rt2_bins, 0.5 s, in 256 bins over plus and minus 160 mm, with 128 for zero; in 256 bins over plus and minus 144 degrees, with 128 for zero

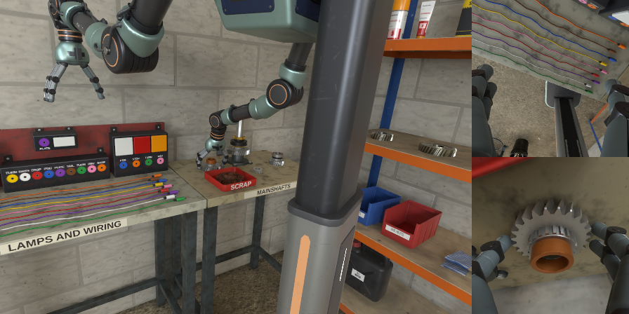R 520 -330 23, 30 -15 -94, 53 85 3, 94, tips 0 -56 146, 12 55 147, -12 56 147. L 608 186 339, 0 0 -100, 0 -100 0, 126, tips 0 75 145, 12 -74 147, -12 -74 147. Base. Camera -284 598 449, 56 -77 -30, -80 -60 6

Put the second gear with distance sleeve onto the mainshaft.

0 129 128 124 128 128 128 113 128 141 128 128 116 128 128 117 128 128 128 128 128 128 128 0 128 128 128 128 128 128 128 128 128 128 128 128
